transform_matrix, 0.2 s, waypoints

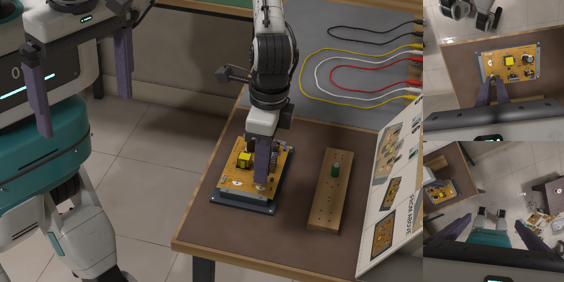R 305 5 317, 0 0 -100, 0 -100 0, 128. L 388 314 59, 0 0 -100, -48 88 0, 14. Base. Camera 976 -418 877, -55 56 -62, 70 71 2
right matrix: 1.000 -0.002 -0.001 0.305 -0.002 -1.000 -0.001 0.005 -0.001 0.001 -1.000 0.317; gripper: 0.128
left matrix: -0.876 -0.483 0.001 0.388 -0.483 0.876 0.003 0.314 -0.002 0.002 -1.000 0.059; gripper: 0.014
base: 0.000 0.000 0.000

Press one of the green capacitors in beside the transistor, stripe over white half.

right matrix: 1.000 -0.002 -0.001 0.305 -0.002 -1.000 0.000 0.005 -0.001 0.000 -1.000 0.317
left matrix: -0.876 -0.483 0.003 0.389 -0.483 0.876 0.000 0.314 -0.003 -0.001 -1.000 0.058; gripper: 0.000
